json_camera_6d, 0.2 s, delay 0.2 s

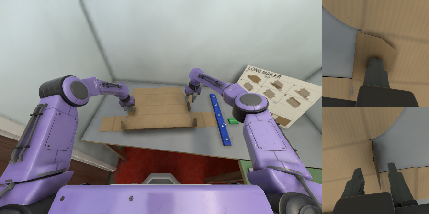R 214 -50 795, -1 67 74, 100 -3 4, 40. L -219 22 817, 12 59 80, 99 -12 -7, 0. Base. Head 0 53. Camera 685, 0 -60 -80
{"right": {"position": [0.214, -0.050, 0.795], "rotation": [-0.051, -0.741, 0.670, 0.999, -0.032, 0.041], "gripper": 0.040}, "left": {"position": [-0.219, 0.022, 0.817], "rotation": [-0.054, -0.798, 0.601, 0.991, -0.117, -0.066], "gripper": 0.000}, "base": [0.000, 0.000, 0.000], "head": [-0.001, 0.921]}

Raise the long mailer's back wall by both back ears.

{"right": {"position": [0.213, -0.050, 0.794], "rotation": [-0.050, -0.740, 0.671, 0.999, -0.037, 0.034], "gripper": 0.040}, "left": {"position": [-0.218, 0.022, 0.816], "rotation": [-0.054, -0.798, 0.600, 0.991, -0.116, -0.065], "gripper": 0.000}, "base": [0.000, 0.000, 0.000], "head": [-0.002, 0.921]}
